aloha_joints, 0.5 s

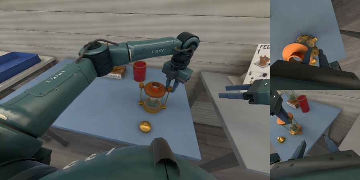R joints 24 71 -14 110 -81 62 -28, 485 -298 193, 49 58 -65, 76 -65 0, 63. L joints 92 -3 -86 64 -90 95 28, 492 -74 164, 0 1 -100, -63 -78 0, 25. Torso joints 359. Base. Head 13 44. Camera 109 18 490, 70 16 -70, 22 -98 0
[1.611, -0.054, -1.499, 1.116, -1.565, 1.659, 0.494, 0.23, 0.427, 1.237, -0.237, 1.919, -1.416, 1.079, -0.485, 0.57, 0.359, 0.000, 0.000, 0.000, 0.223, 0.769]

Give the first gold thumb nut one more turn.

[1.611, -0.053, -1.499, 1.117, -1.560, 1.660, -0.420, 0.14, 0.426, 1.238, -0.237, 1.920, -1.415, 1.079, -0.485, 0.57, 0.359, 0.000, 0.000, 0.000, 0.224, 0.768]
